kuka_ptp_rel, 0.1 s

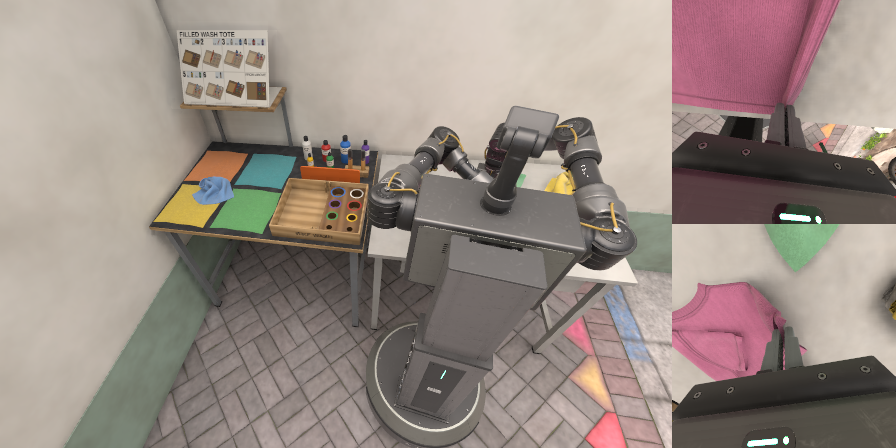R joints 99 1 -125 70 -59 20 -9, 602 -80 872, 0 0 -100, -15 -99 0, 5. L joints 88 -14 -113 114 -65 -16 40, 298 -67 820, 1 -13 -99, 8 -99 13, 2. Torso joints 726. Base. Camera -571 164 1855, 62 24 -74, 30 -95 -6

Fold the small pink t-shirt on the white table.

R: PTP_REL {A1 0.60, A2 -1.44, A3 -0.06, A4 -0.53, A5 0.12, A6 0.97, A7 -2.12}
R: GRIP(6.7)
L: PTP_REL {A1 -0.20, A2 1.50, A3 0.05, A4 1.74, A5 0.77, A6 -1.70, A7 -0.05}
L: GRIP(0.0)
